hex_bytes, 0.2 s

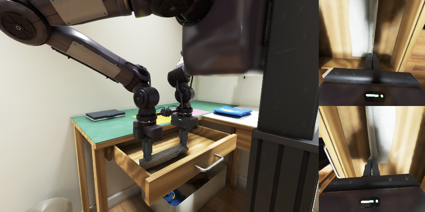R 103 264 592, 0 100 0, -64 0 77, 2. L -41 263 472, 0 100 0, 64 0 -77, 2. Base. Camera 1031, 0 17 99, 100 0 0

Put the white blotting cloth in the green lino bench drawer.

7F87BA893800800800F8C7FD841887800800800F8D800800800
